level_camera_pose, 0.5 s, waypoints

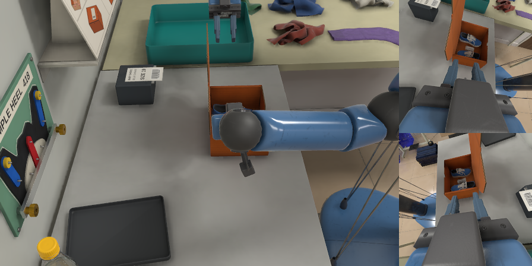R 56 634 1167, -1 57 -82, -100 1 1, 35. L 54 635 772, -1 58 81, 100 -3 4, 35. Base. Camera 826, -2 65 76, 100 3 0
R514659542499557418400501501035 L513659443499558581600497504035 B500500500

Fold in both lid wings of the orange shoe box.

R505660540499557418400501501035 L503660444502557582600500498035
